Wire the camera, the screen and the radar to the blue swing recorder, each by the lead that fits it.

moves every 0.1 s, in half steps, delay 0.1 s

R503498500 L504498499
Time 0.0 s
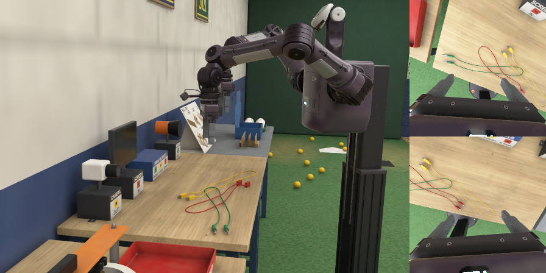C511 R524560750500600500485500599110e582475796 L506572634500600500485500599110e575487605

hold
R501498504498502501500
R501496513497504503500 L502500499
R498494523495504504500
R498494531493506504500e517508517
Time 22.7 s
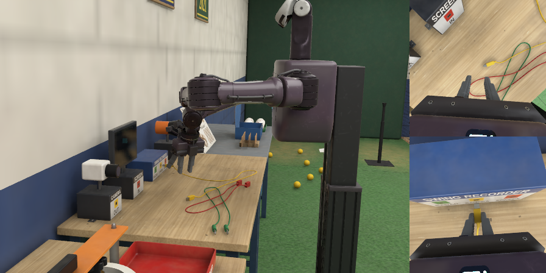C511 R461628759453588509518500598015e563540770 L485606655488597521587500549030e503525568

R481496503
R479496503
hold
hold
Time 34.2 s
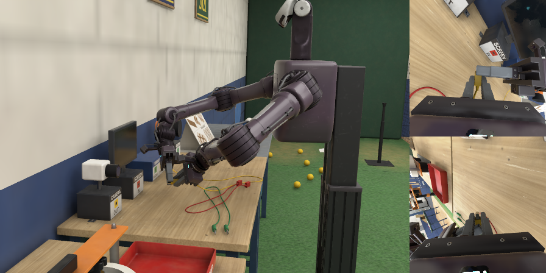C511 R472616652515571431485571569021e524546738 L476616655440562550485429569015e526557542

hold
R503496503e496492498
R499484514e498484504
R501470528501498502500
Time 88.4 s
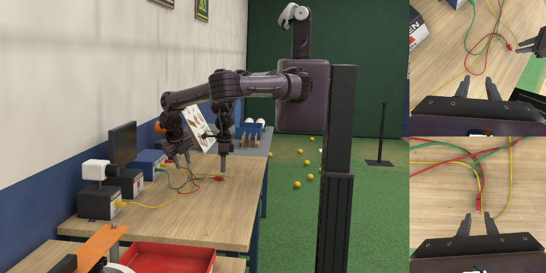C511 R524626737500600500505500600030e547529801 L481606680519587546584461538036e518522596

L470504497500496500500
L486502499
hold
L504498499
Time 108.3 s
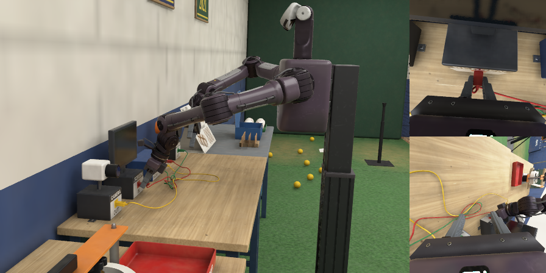C511 R487594733487571431487429430060e561512811 L443628681455589508518500598020e511542615

L505496496
hold
hold
hold
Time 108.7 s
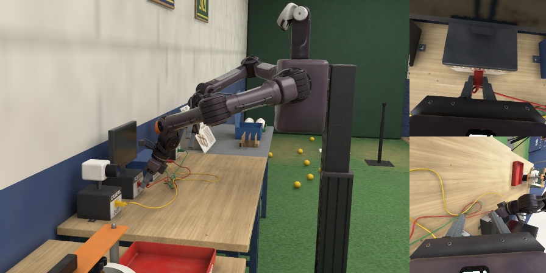C511 R486594734487571431487429430060e561512812 L443628681453588509517500598020e512542613

L505496496
L505496496
L503496497
L502498496498500501516
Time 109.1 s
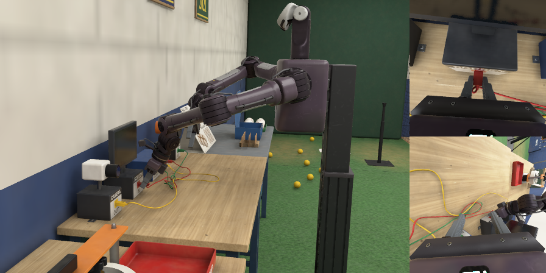C511 R487594733487571431487429430060e562512812 L443628681453588509517500598020e512542613

hold
hold
L502498496500498500500
hold
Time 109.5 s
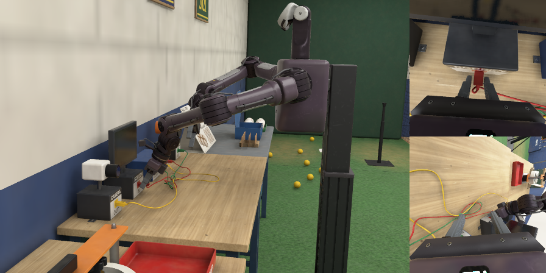C511 R487594733487571431487429430060e562512812 L443628681453588508517500599035e512542613

hold
L504496499
L510486499
L519472497
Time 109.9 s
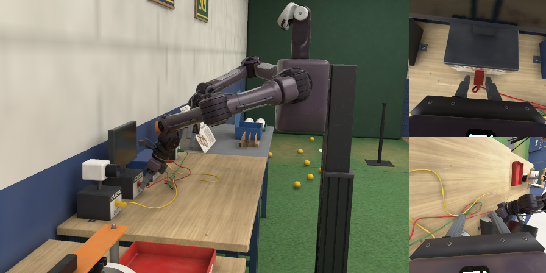C511 R487594733487571431487429430060e562512812 L443628681453588508517500599036e512542613

L539446493
L557424490e508470464
L562426489e508468467
L562444489500500500524e509476474
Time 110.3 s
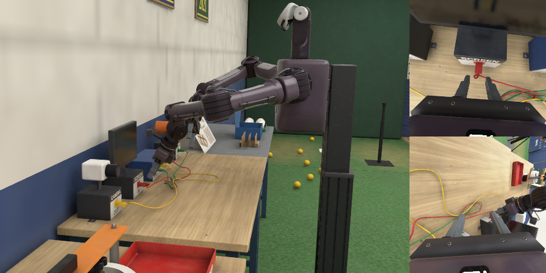C511 R487594733487571431487429430060e562512812 L452615679453588508517500599036e514538607

L546466492
L530480495
L516492497
hold
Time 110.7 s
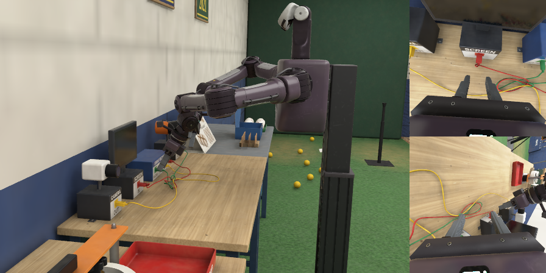C511 R487594733487571431487429430060e561512812 L461608678453588508517500599041e516534602

hold
hold
hold
hold
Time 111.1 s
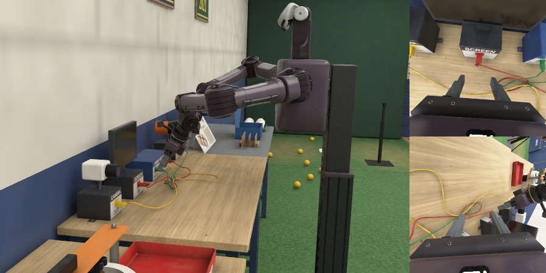C511 R487594733487571431487429430060e561512812 L461608678453588508517500599060e516534602

hold
hold
hold
hold
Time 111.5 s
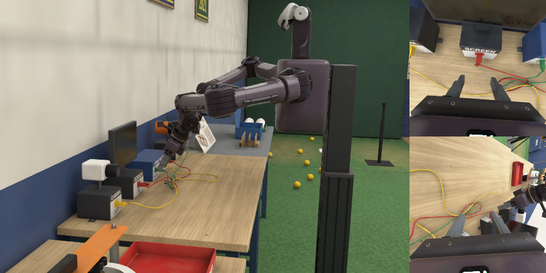C511 R487594733487571431487429430060e562512812 L461608678453588508517500599060e516534602

hold
hold
hold
hold
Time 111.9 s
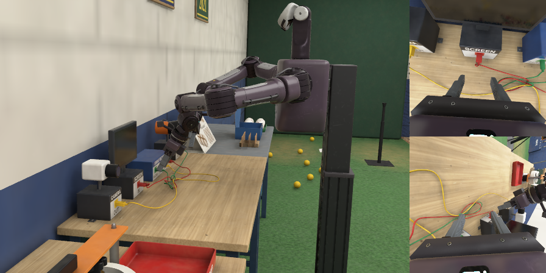C511 R487594733487571431487429430060e562512812 L461608678453588508517500599060e516534602

done
